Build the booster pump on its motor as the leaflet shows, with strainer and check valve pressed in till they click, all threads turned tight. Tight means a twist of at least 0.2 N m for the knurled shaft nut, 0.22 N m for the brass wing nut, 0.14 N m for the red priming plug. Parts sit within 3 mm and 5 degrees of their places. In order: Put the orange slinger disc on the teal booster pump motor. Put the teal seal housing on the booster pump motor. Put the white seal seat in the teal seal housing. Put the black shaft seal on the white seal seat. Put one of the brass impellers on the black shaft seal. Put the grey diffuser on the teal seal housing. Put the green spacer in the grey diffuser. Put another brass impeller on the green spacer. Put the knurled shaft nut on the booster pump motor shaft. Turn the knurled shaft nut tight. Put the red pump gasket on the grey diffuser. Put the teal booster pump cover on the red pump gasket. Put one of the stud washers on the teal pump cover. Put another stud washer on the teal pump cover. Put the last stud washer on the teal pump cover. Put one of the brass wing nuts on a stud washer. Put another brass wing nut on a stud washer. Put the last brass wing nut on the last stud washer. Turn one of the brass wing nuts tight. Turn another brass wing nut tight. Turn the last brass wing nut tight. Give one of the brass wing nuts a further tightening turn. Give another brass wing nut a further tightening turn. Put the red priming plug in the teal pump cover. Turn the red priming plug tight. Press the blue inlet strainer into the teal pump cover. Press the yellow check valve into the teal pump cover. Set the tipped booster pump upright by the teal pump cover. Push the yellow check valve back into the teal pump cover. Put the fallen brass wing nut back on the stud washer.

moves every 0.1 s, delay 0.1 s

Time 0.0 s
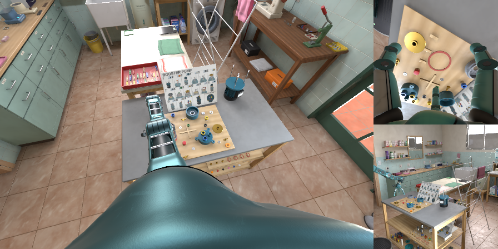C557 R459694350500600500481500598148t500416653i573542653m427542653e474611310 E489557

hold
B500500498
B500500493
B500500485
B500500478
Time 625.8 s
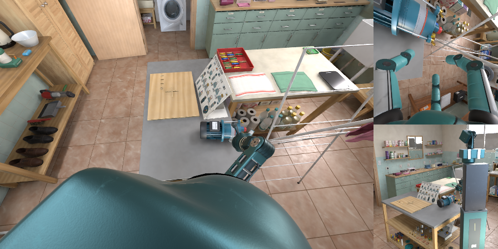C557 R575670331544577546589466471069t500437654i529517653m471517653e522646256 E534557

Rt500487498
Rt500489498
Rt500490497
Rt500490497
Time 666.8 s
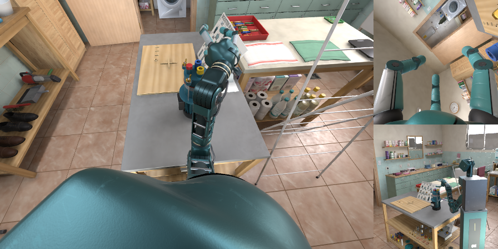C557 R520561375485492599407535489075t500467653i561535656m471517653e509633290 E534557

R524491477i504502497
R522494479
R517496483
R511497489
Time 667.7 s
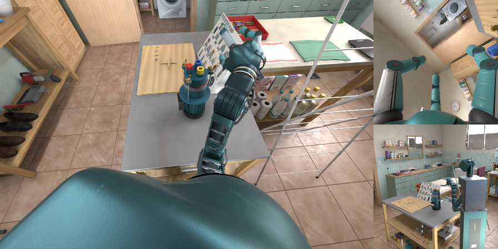C557 R532557364485492599407535489079t500467653i566538652m471517653e520632290 E534557

Rt500512503i479488503
Rt500514502
Rt500514499i485491500
Rt500512497i490494498
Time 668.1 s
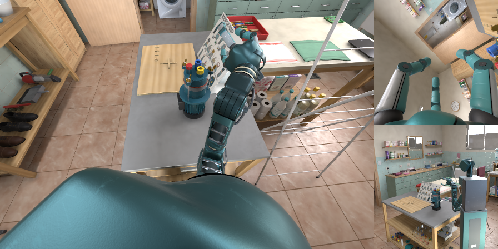C557 R532557364485492599407535489061t500481655i548528655m463522653e519632290 E534557

Ri493496498
Rt500503499
Ri498499499
hold
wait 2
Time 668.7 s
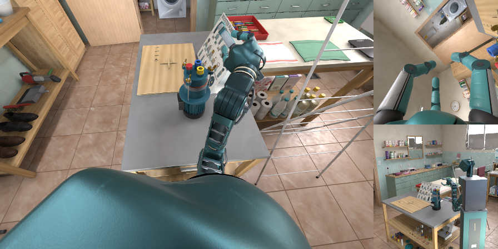C557 R532557364485492599407535489048t500492653i539522653m462522653e519632290 E534557

R500496500e500497500
R500489500e500489500
R500481500e500482500
R500476500e501477502
R500473500e501474505
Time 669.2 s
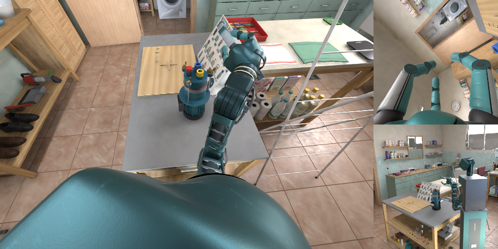C557 R532556364485492599407535489048t500492653i538522652m462522653e520631290 E534557

R500475500e501476504
R500478500e500479501
R500480500e500481498
R500479500e500479499
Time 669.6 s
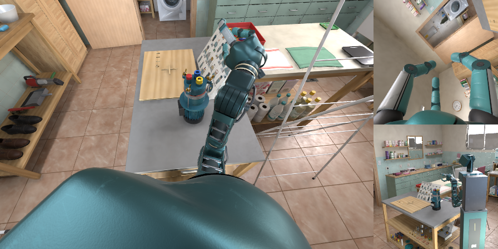C557 R532555364485492599407535489048t500492653i538522652m462522653e520630292 E534557

R500479500e500479499
R500479500e500479499
R500483500e499482495
R500490500e498489494
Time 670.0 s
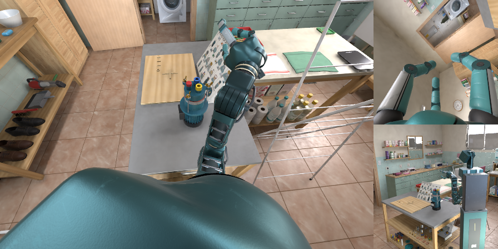C557 R532555364485492599407535489048t500492653i538522652m462522653e520630291 E534557

hold
hold
R500499500
hold
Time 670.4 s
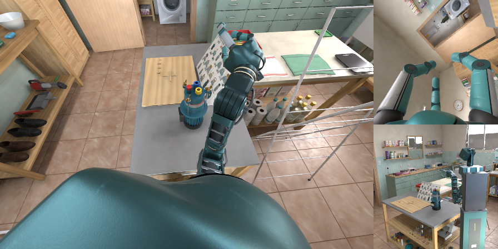C557 R532557364485492599407535489048t500492653i538522652m462522653e519632290 E534557

hold
R494497500502497503500
R487495501504495506500
R481493503505493510500
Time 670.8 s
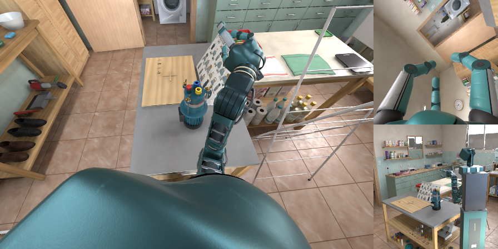C557 R531556364484491598406533488048t500492653i538522652m462522653e519631290 E534557

R477491503505491512500
R475491503505490514500
R475491503505489515500
R476492503505489515500
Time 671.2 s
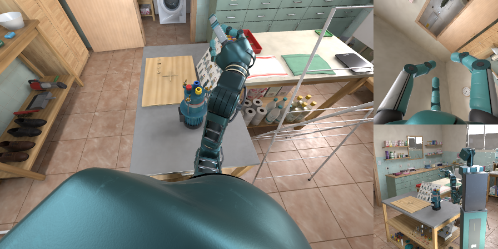C557 R521553365475480595404518478048t500492653i538522652m462522653e516631291 E534557

R478492503505490515500
R479493503504490515500
R479494503503490515500
R480495504502490515500
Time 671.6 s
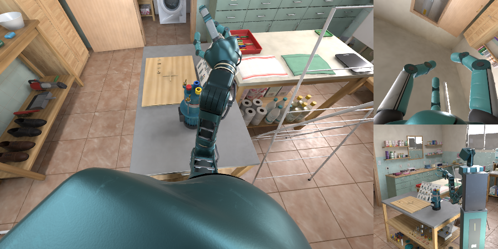C557 R511549366466467588407499464048t500492653i538522652m462522653e512631292 E534557

R481495504501491516500
R483496505501491516500
R484497505501491516500
R484498506500491516500
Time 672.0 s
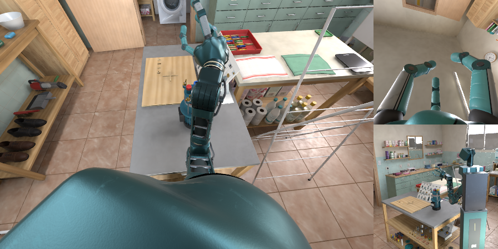C557 R503547368464457582415479452048t500492653i538522652m462522653e508631293 E534557

R484499506499492517500
R485500507498492517500
R486501508498492517500
R487502509498493516500
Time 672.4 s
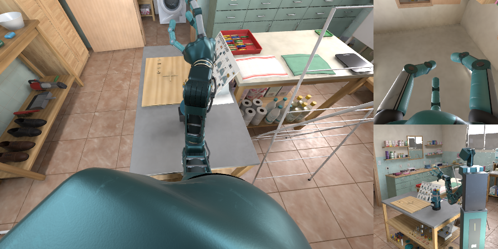C557 R497546370466448579430459442048t500492653i538522652m462522653e504631293 E534557

R487503509497493516500
R488505510496494517500
R488506511495494517500
R488507512495495517500
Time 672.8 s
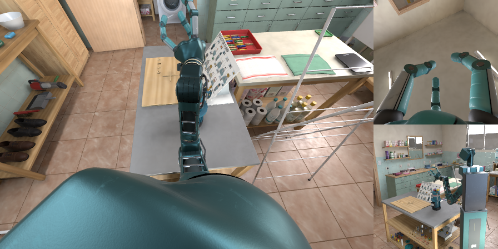C557 R491547374471444578448441438048t500492653i538522652m462522653e501630294 E534557

R488509513494495517500
R489511514494495517500
R489512514493496516500
R489514514492497516500
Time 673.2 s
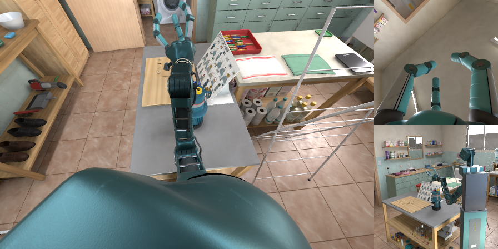C557 R486551380480444580470425440048t500492653i538522652m462522653e497629294 E534557

R488516514492497516500
R489518515491498516500
R489519515491498516500
R489521515490499516500
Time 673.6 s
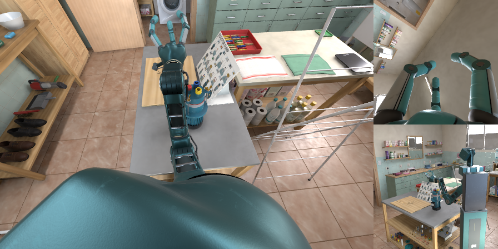C557 R482558386489450586492414449048t500492653i538522652m462522653e494628295 E534557

R489523514490500515500
R489525514489500515500
R489527514488501515500
R490528513488502514500
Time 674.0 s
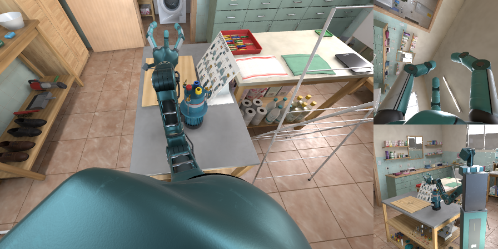C557 R477568393499462593513408463048t500492653i539522652m462522653e490627295 E534557

R490530512488502513500
R489531511488503513500
R490533510487504513500
R490535508486504512500
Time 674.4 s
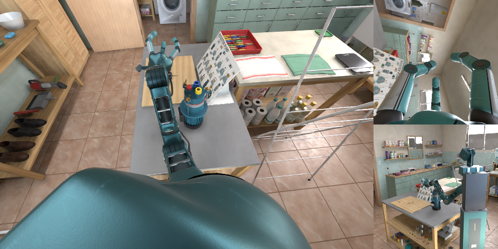C557 R473581398508480598531407478048t500492653i539522652m462522653e487626296 E534557

R490536506486505512500
R491536505486506511500
R492537503486506510500
R492537501486507510500
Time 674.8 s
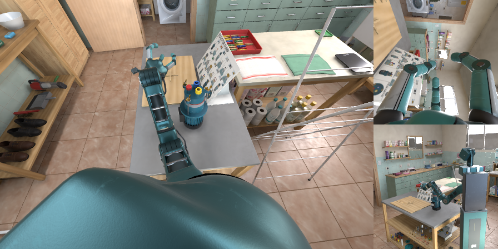C557 R469597401518502598546411494048t500492653i539522652m462522653e484624297 E534557

R493538499486508509500
R494538497486508508500
R494539495485509508500
R495538493485510507500
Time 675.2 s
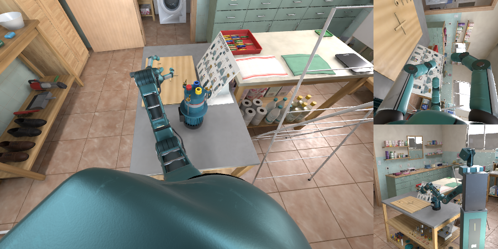C557 R466614401527525593557418505048t500492653i539522652m462522653e482622297 E534557

R496537491486510506500
R498537489486510505500
R498536487485511505500
R499535485485511504500
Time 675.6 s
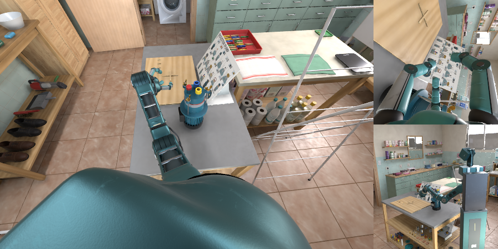C557 R465631397537546581566426512048t500492653i539522652m462522653e479621298 E534557

R500534483486512503500
R501533481486512502500
R502531479486512501500
R503529478487513500500
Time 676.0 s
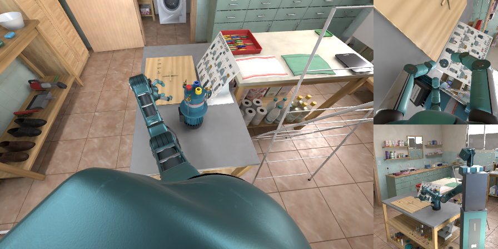C557 R465646389547563561571432515048t500492653i539522652m462522653e477618300 E534557

R504528477487513500500
R505526475487513499500
R505524474487513499500
R505520475488513498500
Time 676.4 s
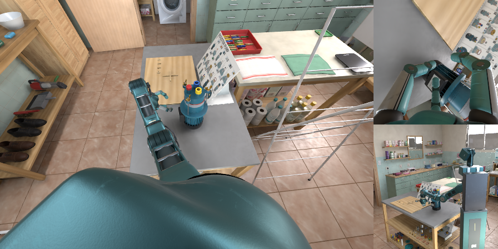C557 R467658380556572541574434514048t500492653i539522652m462522653e476616301 E534557

R506516478490511498500
R504509486494507498500
hold
R500500500499500500500
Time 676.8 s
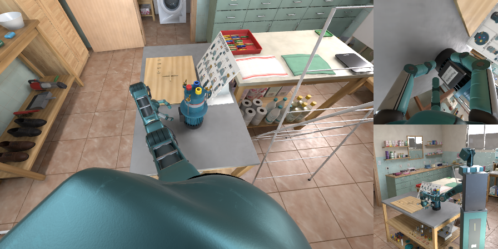C557 R470666369564574518574433512048t500492653i539522652m462522653e475615302 E534557

hold
hold
R505508493497503499500
R511516488495506498500
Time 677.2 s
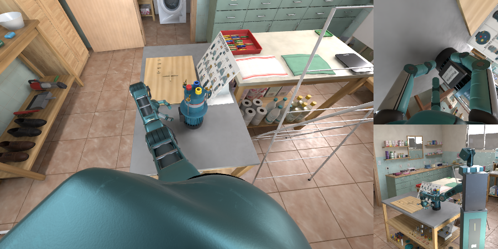C557 R470666369564574518574433513048t500492653i539522652m462522653e475614302 E534557

R515521491496505499500
R516520498498503500500
R517519501
R517516502500500500500
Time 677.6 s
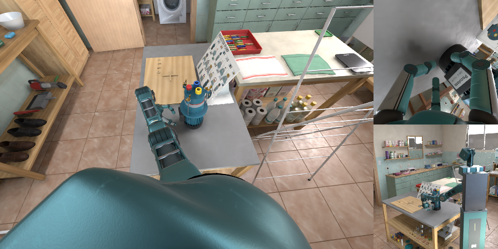C557 R475674366567574509573433511048t500492653i539522652m462522653e477615302 E534557

R516512502
R515506502
R514503502
R512502502
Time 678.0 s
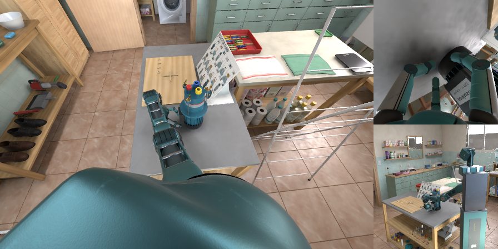C557 R482679367567574509573433511048t500492653i539522652m462522653e481617302 E534557

R508501501
hold
hold
hold
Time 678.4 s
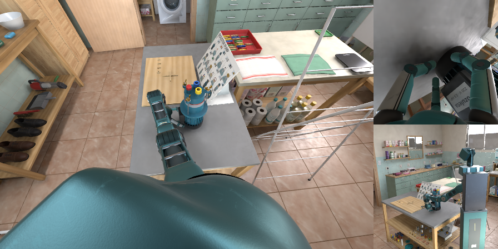C557 R486679367567574509573433511048t500492653i539522652m462522653e483618302 E534557

R503500500
R506500501
R508500501
R507500501
R507500500
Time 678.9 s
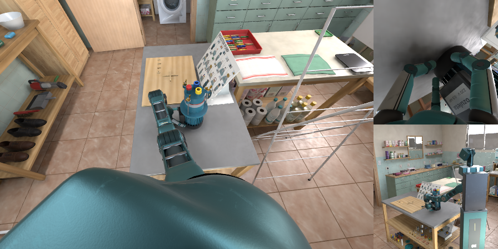C557 R487679367566574509573433511048t500492653i538522652m462522653e484619302 E534557

R509499500m499500500
R510499500i500500501
R512499501m498501500
R515498501m497502500
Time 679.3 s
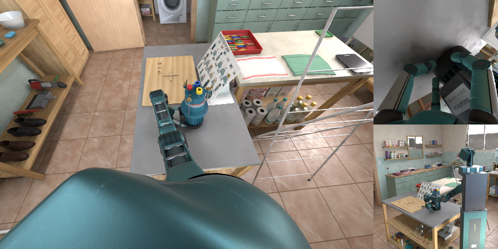C557 R489679367566574510574433512048t500492653i539522652m462522652e485619301 E534557

R517498501
R519498501m496502501
R521498501
R524498501
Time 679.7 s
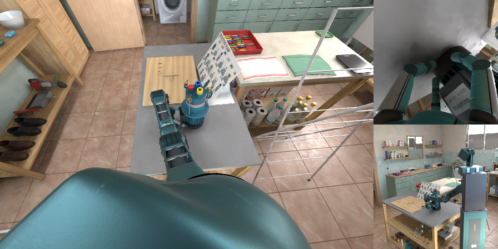C557 R490679367565575510574434512048t500492653i539522652m462522652e487620301 E534557

R526498501
R526498501
R526499501m501499501
R525499501m503498501
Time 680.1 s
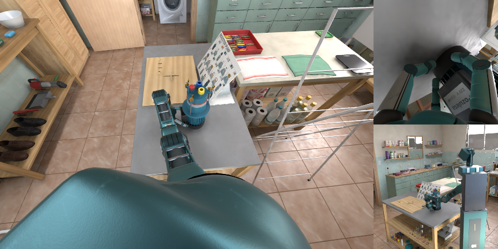C557 R492679367565575510574434513050t500492653i539522652m460523652e488621300 E534557

R524499501i499499501m505497501
Ri498499501m506497501
Ri497498501m507496501
Ri495497501m508496500
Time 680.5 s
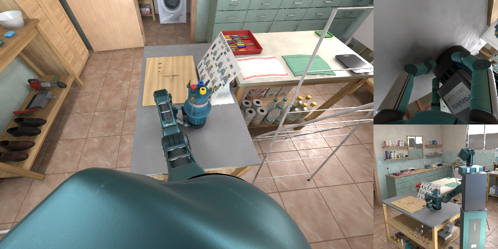C557 R493679368566575510574434513050t500492653i540523653m460523653e489621301 E534557

R517500501
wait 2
R518500501
R519500501
R521500501
